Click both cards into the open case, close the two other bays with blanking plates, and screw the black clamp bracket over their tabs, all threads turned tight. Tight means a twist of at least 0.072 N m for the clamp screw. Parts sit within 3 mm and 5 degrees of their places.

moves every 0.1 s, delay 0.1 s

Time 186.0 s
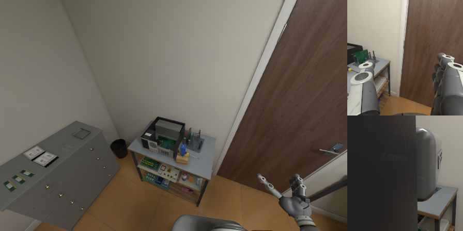C537 R647676322512507599599495488152t500408676i530590678m500590678r470590678e622575241

hold
B500500502
B500500509
B500500519
B500500528
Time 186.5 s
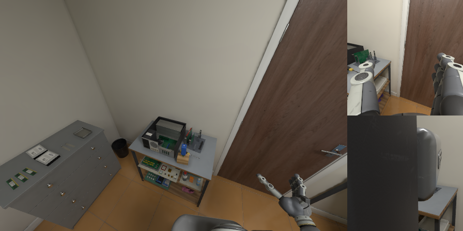C537 R647676322512507599599495488152t500408676i530590678m500590678r470590678e622575240

R499500501 B500500536
B500500544
B500500551
B500500558
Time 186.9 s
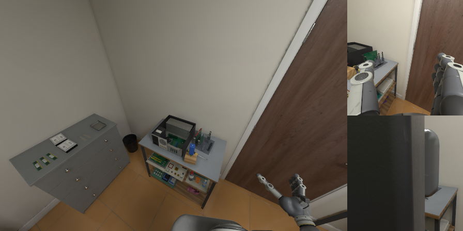C537 R647676323512507599599495488152t500408676i530590678m500590678r470590678e622575239

R499500501 B500500564
B500500569
B500500572
B500500576
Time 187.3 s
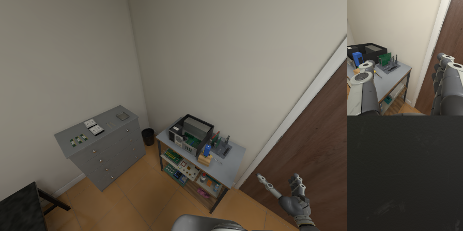C537 R646676323512507599599495488152t500408676i530590678m500590678r470590678e622575238

B500500579
B500500580
B500500580
B500500580
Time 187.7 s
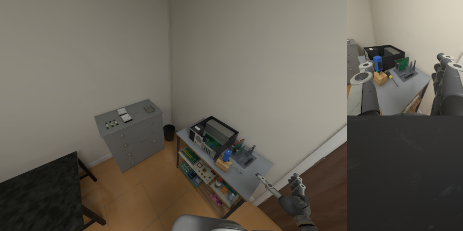C537 R646676323512507599599495488152t500408676i530590678m500590678r470590678e622575238

B500500577
B500500574
B500500571
B500500566
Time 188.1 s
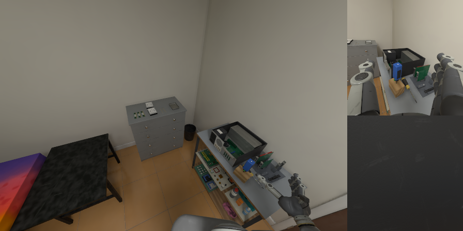C537 R646676323512507599599495488152t500408676i530590678m500590678r470590678e622575238

B500500560
B500500554
B500500547
B500500539
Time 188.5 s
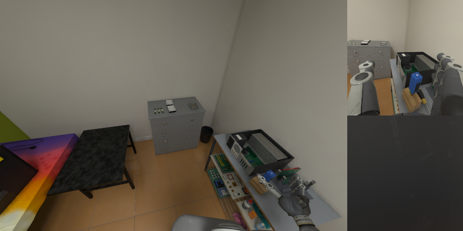C537 R646676323512507599599495488152t500408676i530590678m500590678r470590678e622575239

R501500499 B500500531
B500500522
B500500513
R500500499 B501500505
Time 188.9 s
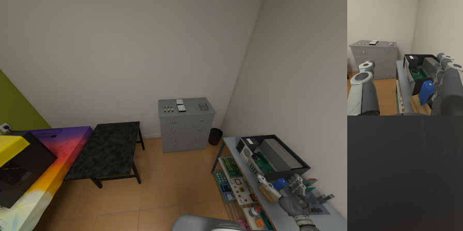C537 R647676323512507599599495488152t500408676i530590678m500590678r470590678e622575240

B506500501
B514500499
B524500499
B533500500
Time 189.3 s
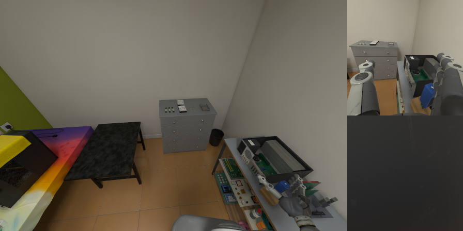C537 R647676323512507599599495488152t500408676i530590678m500590678r470590678e622575240

B541500500
B548500500
B555500500
B560500500
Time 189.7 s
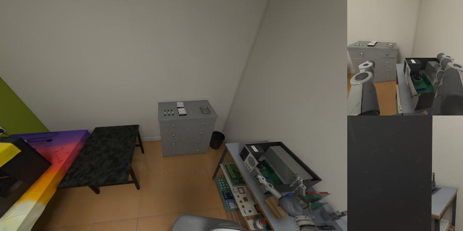C537 R647676323512507599599495488152t500408676i530590678m500590678r470590678e621575238

R500500501 B564500499
B566500499
B568500500
B567500500
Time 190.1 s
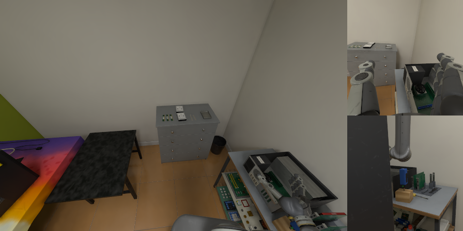C537 R647676323512507599599495488152t500408676i530590678m500590678r470590678e621575237

B566500500
B563500500
B558500500
B552500500
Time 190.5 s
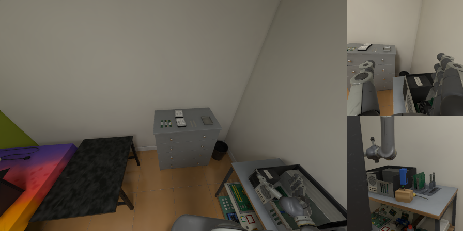C538 R647676322512507599599495488152t500408676i530590678m500590678r470590678e621575237

B546500500
B539500500
B530500500
B520500500
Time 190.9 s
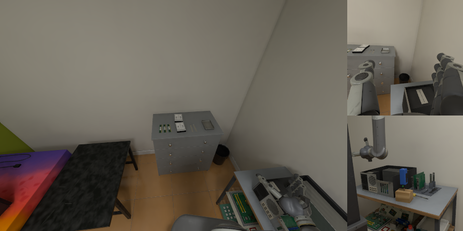C538 R647676322512507599599495488152t500408676i530590678m500590678r470590678e621575238

B511500500
B503500498
B500500492
B500500483
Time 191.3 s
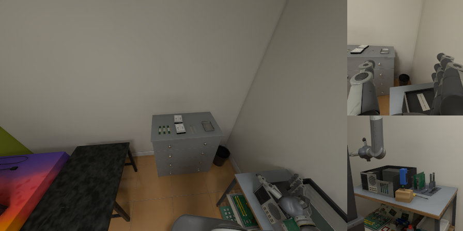C537 R647676322512507599599495488152t500408676i530590678m500590678r470590678e622575241

B500500473
R501500500 B500500464
B500500455
B500500447
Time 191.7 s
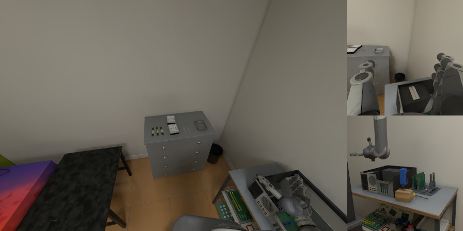C537 R647676322512507599599495488152t500408676i530590678m500590678r470590678e621575242

B500500440
R500500499 B500500435
B500500430
B500500426
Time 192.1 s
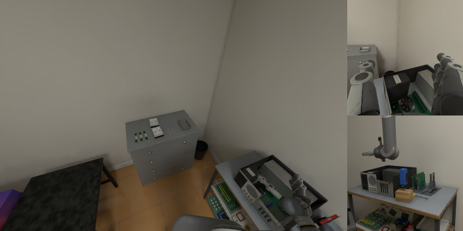C537 R647676322512507599599495488152t500408676i530590678m500590678r470590678e621575243

B500500423
B500500422
B500500420
B500500421
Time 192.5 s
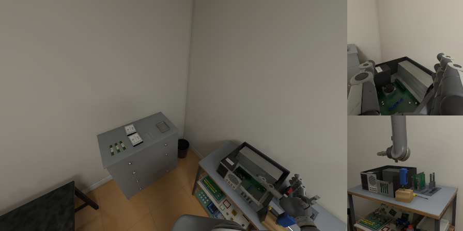C537 R647676322512507599599495488152t500408676i530590678m500590678r470590678e621575243

B500500423
B500500427
B500500430
B500500436
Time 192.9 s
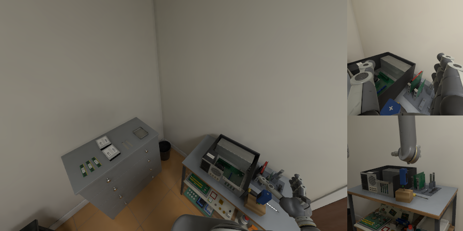C537 R647676322512507599599495488152t500408676i530590678m500590678r470590678e621575243

B500500442
B500500449
B500500457
B500500466
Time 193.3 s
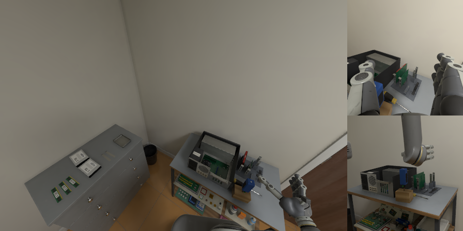C537 R647676322512507599599495488152t500408676i530590678m500590678r470590678e621575242

R499500501 B500500474
B500500484
R499500502 B500500493
hold
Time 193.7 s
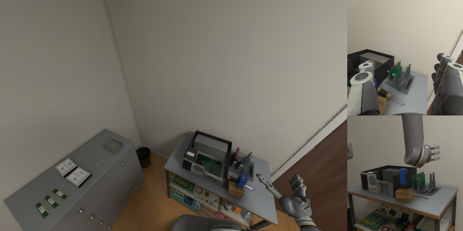C537 R647676322512507599599495488152t500408676i530590678m500590678r470590678e622575241

hold
hold
R494500503499498502500t500503500i500497500m500497500r500497500
R486499506497495505500t500511500i500489500m500489500r500489500
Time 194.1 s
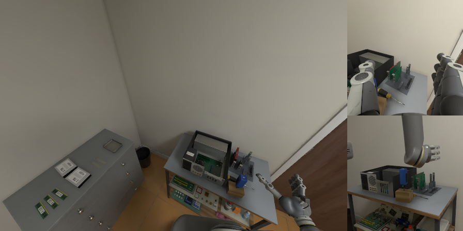C537 R646676323512507599599495488152t500408676i530590678m500590678r470590678e622575241

R477499511495492508500t500511500i500488500m500488500r500488500
R470499514494489510500t500510499i500489499m500489499r500489499
R468499515493488512500t500508499i500490499m500490499r500490499
R469499515492488512500t500507500i500489500m500489500r500489500
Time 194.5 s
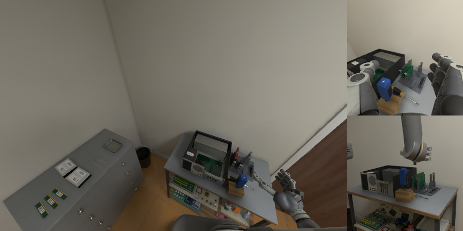C537 R635676328497515599600508502133t500420676i530576678m500576678r470576678e619570247

R467499514492488511500t500506500i500488500m500488500r500488500
R467500512491488511500t500507500i500489500m500489500r500489500
R468501510490489511500t500508500i500495500m500495500r500495500
R469501508489489510500t500508499i500496500m500496500r500496500
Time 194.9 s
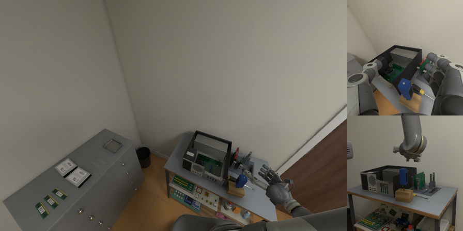C537 R620676333476526594595527517113t500427676i530563678m500563678r470563678e614564256

R469501506488489509500t500509499
R469501504488490509500t500507501i500493500m500493500r500493500
R470502502487491508500t500501500i500499500m500499500r500499500
R471502501486491508500t500505500i500497500m500497500r500497500
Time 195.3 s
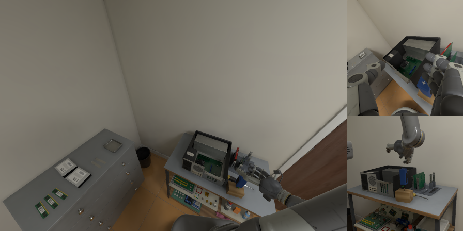C537 R606677335458537583586545524100t500436676i530559678m500559678r470559678e607559265

R472503500485492507500t500501499i500502500m500502500r500502500
R474503498484493505500i500502500m500502500r500502500
R475503496484493504500
R476504495484493504500
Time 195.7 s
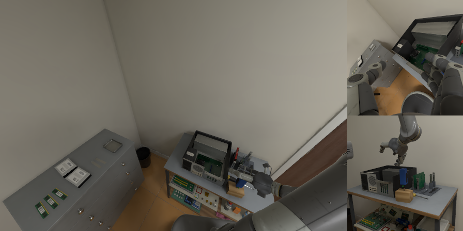C537 R594679334445550567579558521099t500437676i530560678m500560678r470560678e599554273

R478504495483494503500
R480504495483494502500
R482504493482495500500
R485505492482497498500
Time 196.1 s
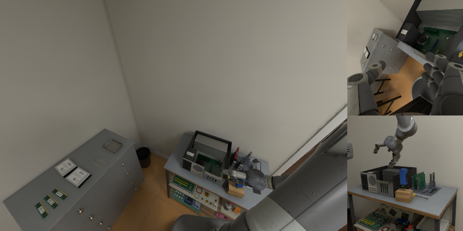C537 R584681331437562547574566512100t500437676i530560678m500560678r470560678e590550279

R486505493482497497500
R488505493482498495500
R490505494483499494500
R492505495484499492500
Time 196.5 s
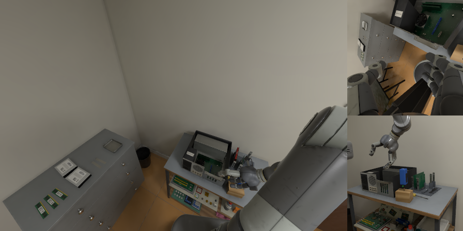C537 R578684327440576527578563496100t500437676i530560678m500560678r470560678e580546283

R495505496484500490500
R497504498485502489500
R499504501487503488500
R500503504489503486500
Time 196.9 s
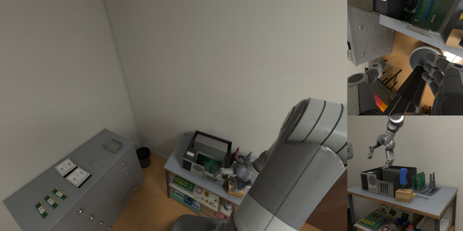C537 R577686326453588508586548481100t500437676i530560678m500560678r470560678e569542286

R502502507491505485500
R501502511493506484500
R501501515496506483500
R500498521500507483500
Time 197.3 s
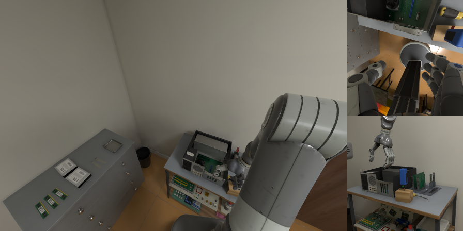C537 R578688329475597499592524470100t500437676i530560678m500560678r470560678e559540287

R497496525503508484500
R495495529506508485500
R491493533509508487500
R487492533510507489500
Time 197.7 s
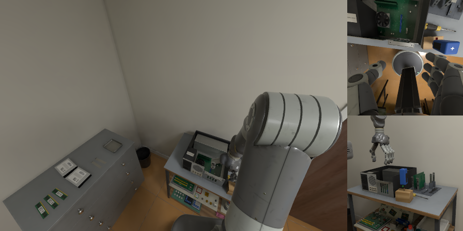C537 R577686341498600507591504460100t500437676i530560678m500560678r470560678e548538286

R489493524508505493500
R493496515506504496500
R497498508504502498500
R499499504502501499500
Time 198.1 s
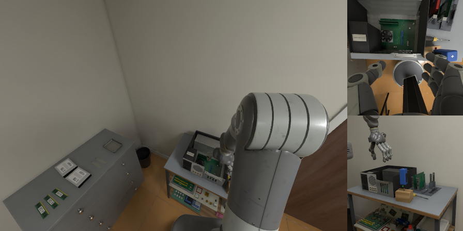C537 R573683351509598517588500453100t500437676i530560678m500560678r470560678e541537285

hold
hold
hold
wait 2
R499504500e501504499
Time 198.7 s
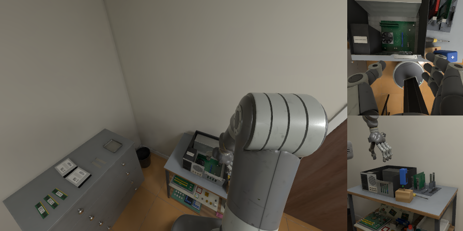C537 R573683352510598518588500453100t500437676i530560678m500560678r470560678e541537285

R500510500e501510499
R501517500e500517500
R500523500e500521502
R499526500e501523504
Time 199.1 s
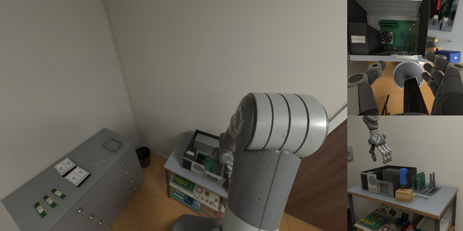C537 R573684352510598518588500453100t500437676i530560678m500560678r470560678e541537285

R500524500e501522503
R500521500e500520500
R500519500e500520498
R500520500e500521499
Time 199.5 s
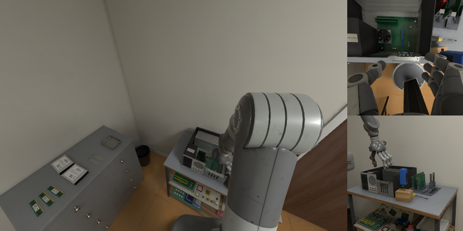C537 R573685352510598518588500453100t500437676i530560678m500560678r470560678e541538286

R501521500e500521500
R500520500e500520499
R500519500e500520499
R500516500e499519496
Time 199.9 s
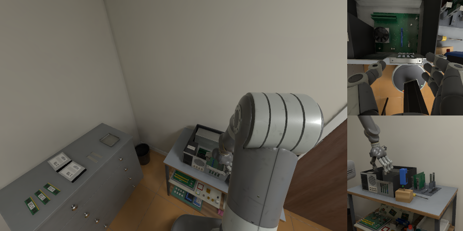C537 R573685352510598518588500453100t500437676i530560678m500560678r470560678e541538286

R500510500e499514494
hold
hold
hold
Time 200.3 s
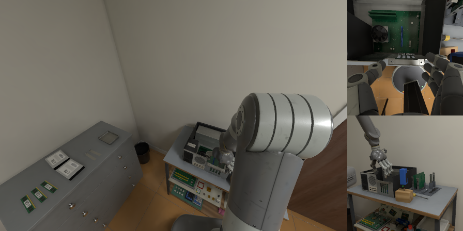C537 R573682352509598519588501453100t500437675i530560678m500560678r470560678e541537284

hold
R502495501t500504501i500497500m500497500r500497500
R506488504t500512501i500489500m500489500r500489500
R517482511501501500500t500513500i500488500m500488500r500488500
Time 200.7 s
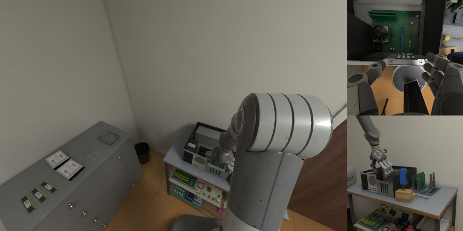C537 R573682352509598518588501453100t500437675i530560678m500560678r470560678e541537283

R528481518503501499500t500510500i500488500m500488500r500488500
R537487525504501498500i500488500m500488500r500488500
R541494528505501497500t500506500i500488500m500488500r500488500
R543498529505501497500t500511500i500488500m500488500r500488500
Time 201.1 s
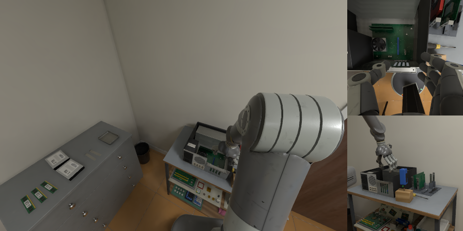C537 R584675360511597522588501452074t500449676i530546678m500546678r470546678e544537284

R545499528505502497500t500511500i500488500m500488500r500488500
R544500528505502497500t500512500i500488500m500488500r500488500
R544500529504501497500t500512500i500488500m500488500r500488500
R544500530503501497500t500512500i500494500m500494500r500494500
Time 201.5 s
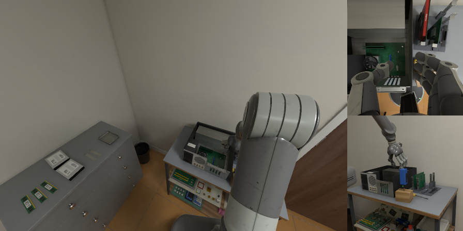C537 R604674373515595528586501450050t500459676i530532678m500532678r470532678e551542294

R543500529502502497500t500512500i500495500m500495500r500495500
R543502529500502497500t500504499i500497499m500497499r500497499
R543505529498502498500t500516494i500489497m500489497r500489497
R539513527496502500500t500503499i500499500m500499500r500499500
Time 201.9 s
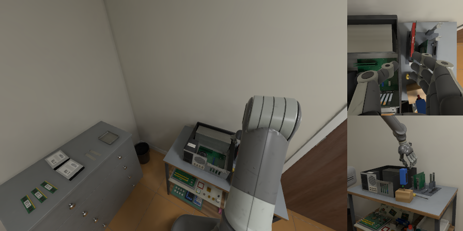C537 R623674386519594529585498448030t500471676i530525678m500525678r470525678e559550306

R531520522493502501500t500517494i500493498m500493498r500493498
R519520513493502501500t500497503i500503502m500503502r500503502
R508516506495501500500t500506499i500496499m500496499r500496499
R502508501t500493504i500504502m500504502r500504502
